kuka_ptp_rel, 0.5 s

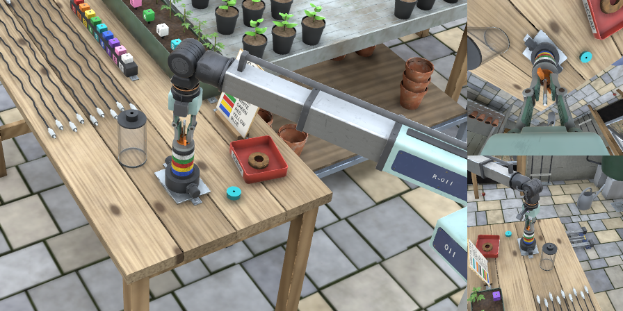R joints 54 97 173 173 0 -97 -100, 518 -649 171, 0 0 -100, -72 70 0, 18. Torso joints 615. Base. Camera 1253 625 1421, -43 -61 -67, -85 52 7

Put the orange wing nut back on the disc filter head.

PTP_REL {A1 0.01, A2 -0.02, A3 0.1, A4 0.1, A5 0.02, A6 -0.06, A7 61.14}
GRIP(0.1)
